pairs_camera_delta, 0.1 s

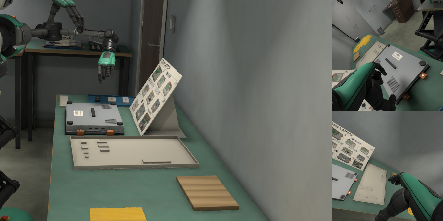R -363 -296 1713, -8 96 27, 99 10 -4, 96, tips 15 -12 123, 21 106 124, 4 106 125, -13 107 122, -28 104 102. L -298 -139 2242, -8 96 27, 7 -27 96, 40, tips 15 -9 115, 15 -84 117, 6 -44 74, -10 -40 66, -21 -40 59. Base. Camera 658, 8 -96 -27

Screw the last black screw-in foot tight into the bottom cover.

done
